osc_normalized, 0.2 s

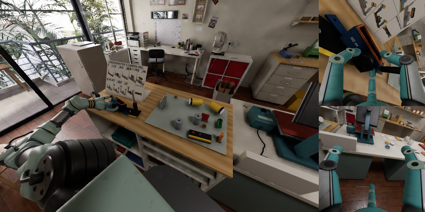R 271 -543 204, 95 10 -29, 2 -97 -25, 142, tips 0 -82 147, 71 41 147, -71 41 147. L 314 708 90, 85 5 -53, 53 1 85, 57, tips 0 31 147, 34 -19 148, -34 -19 148. Base. Head 42 41. Camera 84 57 596, 56 50 -66, 67 -75 0

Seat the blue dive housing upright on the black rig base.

[0.000, 0.000, 0.000, 0.000, 0.000, 0.000, -1.00, 0.000, 0.000, 0.000, 0.000, 0.000, 0.000, 0.000, 0.000, 0.000, -0.048, -0.004, -0.045, -0.008, -0.022, -0.003, 0.42, 0.000, 0.000, 0.000, -0.013, 0.003, -0.007, 0.013, 0.007, -0.013, 0.000, 0.000, 0.000, 0.000, 0.000]
